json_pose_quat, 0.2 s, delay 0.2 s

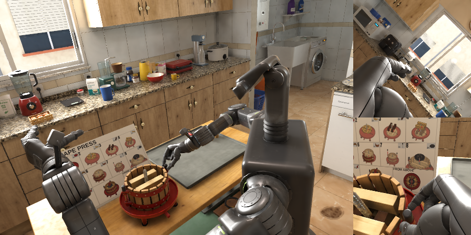R 449 -145 978, 35 58 -73, 85 -52 -1, 12, tips 16 28 124, 15 65 126, 7 45 64, -10 42 57, -22 41 52. L 543 262 1353, 36 -93 2, -92 -36 -16, 96, tips 15 12 123, 21 -106 124, 4 -106 125, -13 -107 122, -28 -104 102. Base. Camera 13 671 1622, 37 -83 -41, -93 -36 -10
{"right": {"position": [0.449, -0.145, 0.978], "rotation": [0.182, -0.813, -0.452, -0.318], "gripper": 0.012, "thumb": [0.016, 0.028, 0.124], "index": [0.015, 0.065, 0.126], "middle": [0.007, 0.045, 0.064], "ring": [-0.010, 0.042, 0.057], "little": [-0.022, 0.041, 0.052]}, "left": {"position": [0.543, 0.262, 1.353], "rotation": [0.356, 0.545, -0.441, 0.617], "gripper": 0.096, "thumb": [0.015, 0.012, 0.123], "index": [0.021, -0.106, 0.124], "middle": [0.004, -0.106, 0.125], "ring": [-0.013, -0.107, 0.122], "little": [-0.028, -0.104, 0.102]}, "base": [0.000, 0.000, 0.000]}

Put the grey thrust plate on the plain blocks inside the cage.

{"right": {"position": [0.449, -0.145, 0.991], "thumb": [0.015, 0.028, 0.124], "index": [0.015, 0.066, 0.126], "middle": [0.006, 0.044, 0.070], "ring": [-0.010, 0.040, 0.063], "little": [-0.021, 0.040, 0.057]}, "left": {"rotation": [0.356, 0.545, -0.442, 0.617]}}
